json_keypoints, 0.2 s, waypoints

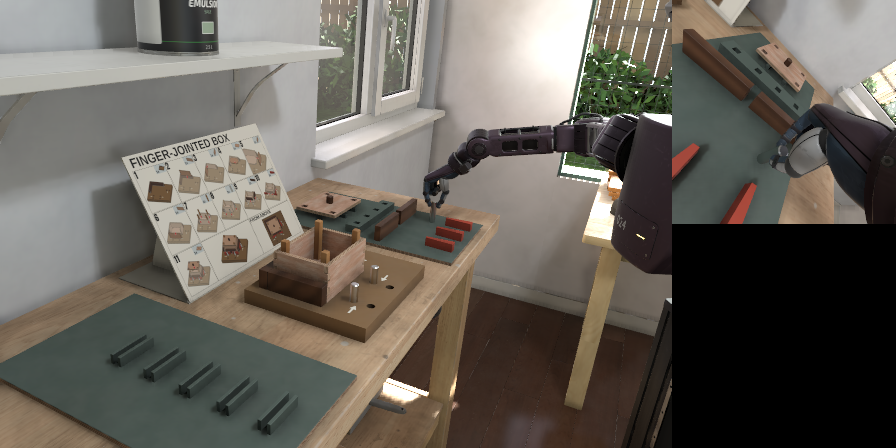R 320 -595 63, 0 0 -100, 88 -48 0, 5, tips 12 25 104, 14 48 105, 6 37 60, -8 34 53, -18 33 48. Base. Camera 614 817 549, -2 -93 -37, -100 0 5
{"arm": {"points": [320.7, -594.6, 183.4, 309.5, -588.9, 63.5, 331.1, -600.8, 63.4], "thumb": [12.4, 25.2, 103.9], "index": [13.6, 48.4, 105.0], "middle": [5.7, 36.5, 60.2], "ring": [-8.2, 33.7, 53.0], "little": [-17.9, 32.9, 48.3]}, "base": [0.0, 0.0, 0.000]}

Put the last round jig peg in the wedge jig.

{"arm": {"points": [320.4, -594.4, 197.9, 311.2, -589.9, 77.9, 328.8, -599.6, 77.8], "thumb": [14.4, 39.2, 99.9], "index": [15.5, 35.5, 100.1], "middle": [5.7, 36.5, 58.1], "ring": [-8.2, 33.7, 51.0], "little": [-16.9, 33.9, 46.3]}, "base": [-0.1, -0.1, 0.000]}
